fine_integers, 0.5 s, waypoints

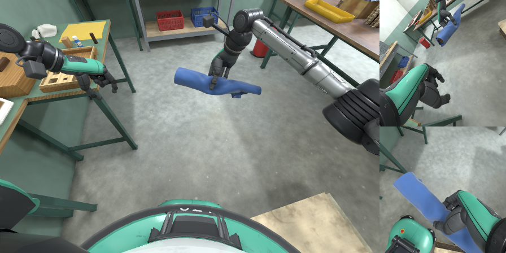R 550 -48 154, -52 23 -82, 85 13 -51, 23, tips 19 19 125, 21 61 127, 4 53 126, -12 53 121, -28 51 110. L 443 304 194, -1 0 -100, -70 72 0, 20, tips 15 -22 124, 16 -72 125, 6 -43 74, -10 -41 66, -21 -39 60. Base. Head 4 52. Camera 110 5 526, 55 4 -83, 6 -100 -1
55043,-4784,15409,-17504,-18609,2646,2264,1873,1923,12484,2093,6096,12656,386,5277,12595,-1249,5253,12079,-2775,5139,10951,44350,30360,19369,11761,-29029,12,2048,1457,-2210,12385,1561,-7167,12521,596,-4348,7412,-987,-4062,6599,-2139,-3914,5965,0,0,0,637,9033

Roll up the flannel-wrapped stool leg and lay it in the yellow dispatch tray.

55092,-4777,15437,-17501,-18605,2642,805,1650,4085,11999,2032,4643,12181,415,4726,12340,-1238,5194,12053,-2738,4952,10878,44401,30370,19341,11759,-29025,11,2037,1462,-2218,12386,1516,-7119,12508,588,-4356,7405,-989,-4066,6615,-2069,-3938,5894,1971,205,-111,636,9032
